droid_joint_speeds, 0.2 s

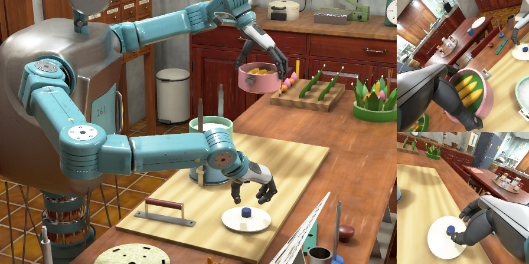R joints 81 54 -75 83 101 -50 1, 590 -239 87, -17 34 -93, 89 45 0, 40, tips 15 19 124, 21 74 125, 4 74 125. L joints 111 34 -74 95 77 -87 44, 566 122 295, -7 2 -100, -95 29 7, 96, tips 15 14 120, 22 -116 116, 4 -115 119. Torso joints 241. Base. Camera 726 -1499 749, -19 91 -36, 98 20 0

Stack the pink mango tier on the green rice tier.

[-0.01, -0.01, 0.00, -0.01, 0.00, 0.01, -0.01, 0.58, 0.000, 0.000, 0.000, 0.000, 0.000, 0.000, 0.000, 0.000, 0.000, 0.33, -0.26, 0.05, 0.29, 0.19, -0.34, 0.65, 0.00, 0.000, 0.000, 0.000, 0.000, 0.000, 0.000, 0.000, 0.000, 0.000, 0.005, 0.000, 0.000, 0.00]
